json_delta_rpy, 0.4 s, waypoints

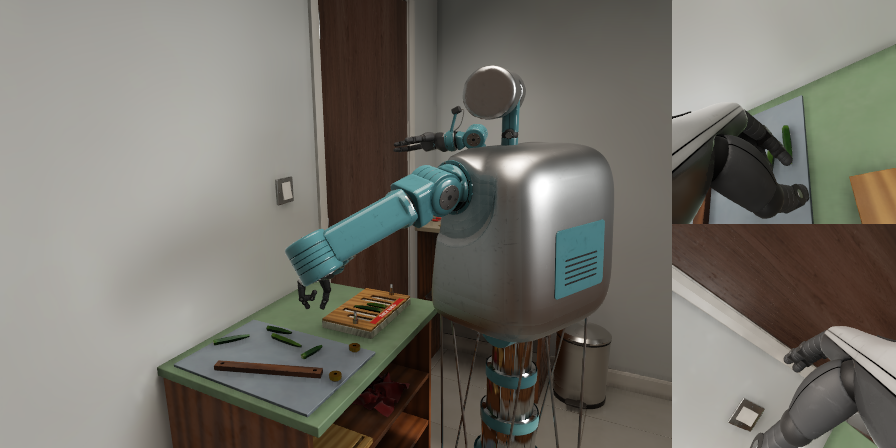R 463 -28 507, 37 93 -3, 90 -37 -23, 96, tips 15 -12 123, 21 106 124, 4 106 125. L 369 370 93, 11 -9 -99, -65 -76 -1, 15, tips 15 -26 124, 16 -68 126, 6 -43 74. Base. Camera -719 957 615, 83 -51 -23, -53 -85 -4

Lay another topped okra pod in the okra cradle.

{"right": {"position": {"x": 0.1, "y": -0.1, "z": 0.1}}, "left": {"position": {"x": 0.3, "y": 35.0, "z": -6.1}, "rotation": {"roll": -3.3, "pitch": -3.8, "yaw": 25.7}, "thumb": {"thumb_x": 0.1, "thumb_y": 0.3, "thumb_z": 0.0}, "index": {"index_x": -0.1, "index_y": -0.2, "index_z": 0.0}, "middle": {"middle_x": -0.1, "middle_y": -0.1, "middle_z": -0.5}}, "base": {"forward": -0.2, "left": -0.1, "turn_left": 0.0}}
